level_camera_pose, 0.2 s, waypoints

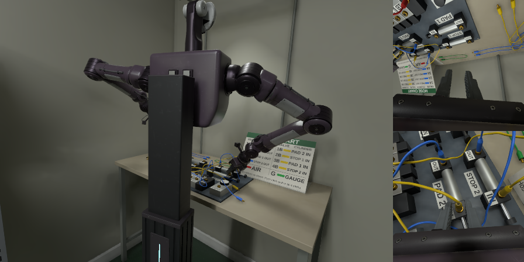R 216 416 1114, -39 75 53, 81 0 59, 24. L -179 211 1321, 66 71 25, -35 -1 94, 24. Base. Camera 1339, 1 16 99, 100 -4 0
R554604528461575553581500559024 L455553580566571525465499594024 B500500500

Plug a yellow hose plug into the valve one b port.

R556600526461575553581500559024
